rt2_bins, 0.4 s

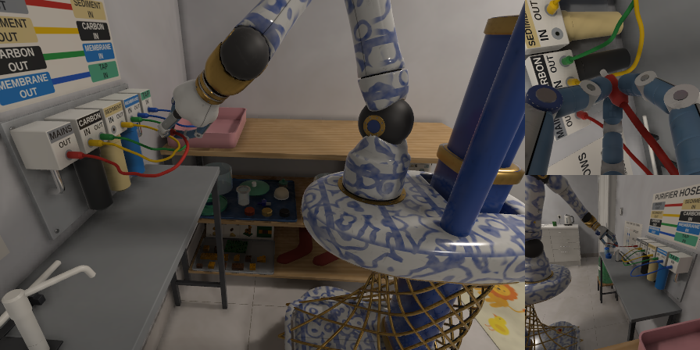R 523 53 1043, 69 -39 -62, -28 64 -72, 9, tips 0 -9 145, 12 7 146, -12 7 146. Base. Camera 297 602 1226, 5 -89 -46, -100 -6 1

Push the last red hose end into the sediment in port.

0 160 106 148 78 147 180 255 128 127 128 128 128 128 128 128 128 128 128 128
